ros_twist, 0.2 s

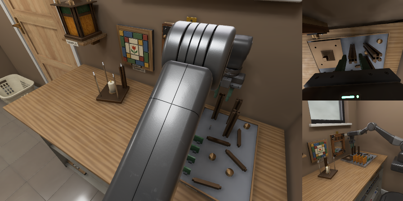R 800 -42 151, 0 0 -100, -2 -100 0, 38. Base. Camera 194 -46 596, 64 39 -66, 50 -87 -3

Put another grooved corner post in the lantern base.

twist: {linear: {x: 0.002, y: -0.001, z: -0.100}, angular: {x: 0.02, y: 0.01, z: 0.01}}
gripper: {position: 0.038}
cmd_vel: {linear: {x: 0.000, y: 0.000}, angular: {z: 0.00}}
